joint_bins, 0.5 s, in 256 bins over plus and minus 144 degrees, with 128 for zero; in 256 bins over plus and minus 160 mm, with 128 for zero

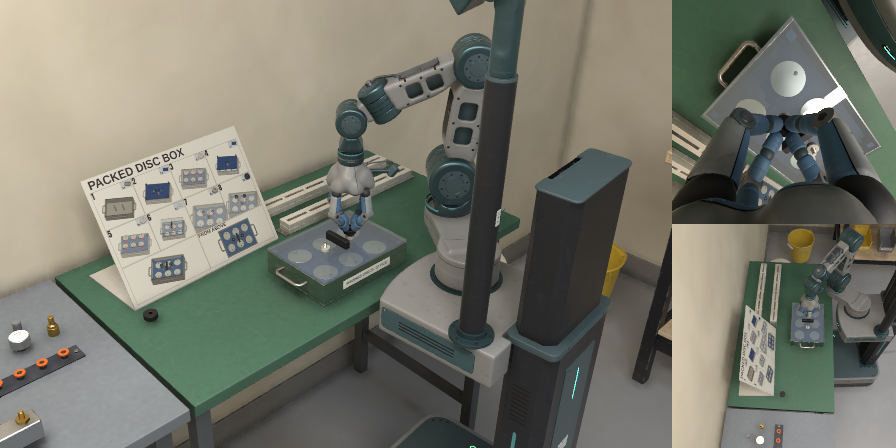R joints 40 -81 -14 138 0 56 -48, 359 43 108, 0 0 -100, 3 100 0, 12, tips 0 -15 156, 16 0 156, 0 16 156, -16 0 155. Torso joints 577. Base. Camera -650 1221 1022, 57 -64 -51, -74 -67 0

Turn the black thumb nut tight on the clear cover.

132 123 131 125 128 128 185 0 128 128 128 128 128 128 128 128 127 128 128 128 128 128 128 128
